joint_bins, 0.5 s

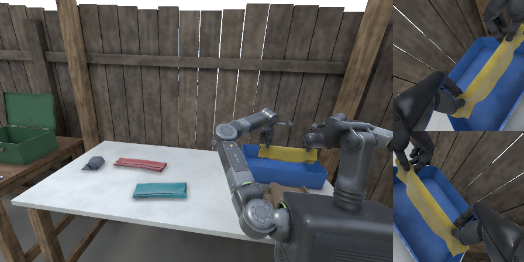R joints 136 33 -108 78 -78 63 -156, 646 -150 209, 0 0 -100, 94 35 0, 1, tips 18 36 125, 22 53 127, 7 50 127, -12 47 122, -28 49 109. L joints 131 23 -99 74 96 -67 32, 647 65 209, -1 0 -100, -93 36 0, 3, tips 15 -35 125, 20 -54 126, 5 -52 127, -12 -47 122, -28 -49 109. Torso joints 145. Base. Camera -367 363 641, 93 12 -35, 14 -99 4

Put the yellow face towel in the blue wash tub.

116 130 126 134 129 128 131 0 128 128 128 128 128 128 128 128 128 128 128 128 128 128 128 115 132 127 135 128 128 131 0 128 128 128 128 128 128 128 128 128 128 128 128 128 128 128 128 128 128 128
